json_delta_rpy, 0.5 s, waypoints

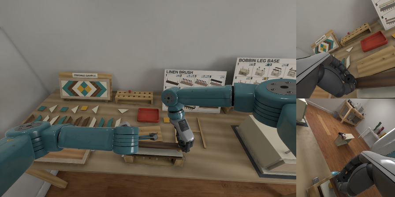R 391 -128 932, 0 0 -100, -90 -44 0, 19, tips 14 29 124, 22 65 125, 4 63 124. L 391 108 934, 1 -1 -100, -88 -48 -1, 19, tips 16 -29 124, 20 -65 125, 4 -61 124. Base. Camera 133 5 1424, 74 4 -67, 5 -100 0

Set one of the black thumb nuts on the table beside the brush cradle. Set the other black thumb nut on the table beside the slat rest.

{"right": {"position": {"x": 5.2, "y": -68.6, "z": 9.9}, "rotation": {"roll": -0.1, "pitch": 0.4, "yaw": -8.7}, "grip": 0.04, "thumb": {"thumb_x": 3.5, "thumb_y": 17.8, "thumb_z": -5.7}, "index": {"index_x": -0.9, "index_y": -11.8, "index_z": -3.7}, "middle": {"middle_x": 0.2, "middle_y": -3.2, "middle_z": -1.2}}, "left": {"position": {"x": 7.6, "y": 71.6, "z": 10.5}, "rotation": {"roll": 0.1, "pitch": 0.0, "yaw": -8.6}, "grip": 0.04, "thumb": {"thumb_x": 1.8, "thumb_y": -17.4, "thumb_z": -5.0}, "index": {"index_x": -0.2, "index_y": 12.9, "index_z": -4.1}, "middle": {"middle_x": 0.3, "middle_y": 2.4, "middle_z": -0.5}}, "base": {"forward": -0.1, "left": 0.0, "turn_left": 0.0}}
